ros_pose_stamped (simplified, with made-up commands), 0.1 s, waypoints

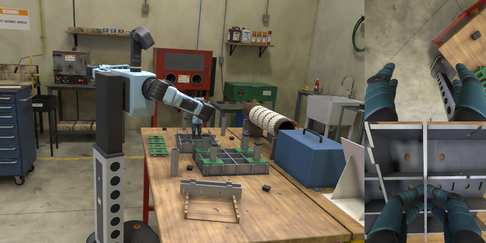R 478 -41 64, 2 2 -100, 49 87 3, 0, tips 19 -7 130, 19 7 131, -19 7 131, -19 -7 131. L 273 509 232, 0 0 -100, 41 -91 0, 112, tips 19 66 131, 19 -66 131, -19 -66 131, -19 66 131. Base. Camera -640 -1457 619, 56 79 -25, 82 -56 6
right_pose: {position: {x: 0.4780, y: -0.0412, z: 0.0637}, orientation: {x: 0.255, y: 0.967, z: 0.012, w: 0.005}}
right_gripper: {position: 0.0000}
right_thumb: {thumb_x: 0.0185, thumb_y: -0.0067, thumb_z: 0.1301}
right_index: {index_x: 0.0186, index_y: 0.0074, index_z: 0.1307}
right_middle: {middle_x: -0.0186, middle_y: 0.0074, middle_z: 0.1305}
right_ring: {ring_x: -0.0186, ring_y: -0.0068, ring_z: 0.1307}
left_pose: {position: {x: 0.2725, y: 0.5088, z: 0.2318}, orientation: {x: 0.978, y: 0.208, z: -0.001, w: 0.000}}
left_gripper: {position: 0.1117}
left_thumb: {thumb_x: 0.0186, thumb_y: 0.0661, thumb_z: 0.1311}
left_index: {index_x: 0.0186, index_y: -0.0661, index_z: 0.1310}
left_middle: {middle_x: -0.0186, middle_y: -0.0661, middle_z: 0.1310}
left_ring: {ring_x: -0.0186, ring_y: 0.0661, ring_z: 0.1310}
base: {forward: 0.0000, left: 0.0000, turn_left: 0.000}

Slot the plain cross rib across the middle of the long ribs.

right_pose: {position: {x: 0.4780, y: -0.0412, z: 0.0517}, orientation: {x: 0.255, y: 0.967, z: 0.012, w: 0.006}}
right_gripper: {position: 0.0004}
right_thumb: {thumb_x: 0.0185, thumb_y: 0.0174, thumb_z: 0.1151}
right_index: {index_x: 0.0186, index_y: -0.0295, index_z: 0.0998}
right_middle: {middle_x: -0.0186, middle_y: -0.0296, middle_z: 0.1006}
right_ring: {ring_x: -0.0186, ring_y: 0.0301, ring_z: 0.1007}
left_pose: {position: {x: 0.2725, y: 0.5082, z: 0.2321}, orientation: {x: 0.978, y: 0.209, z: -0.004, w: 0.003}}
base: {forward: 0.0000, left: 0.0001, turn_left: 0.000}
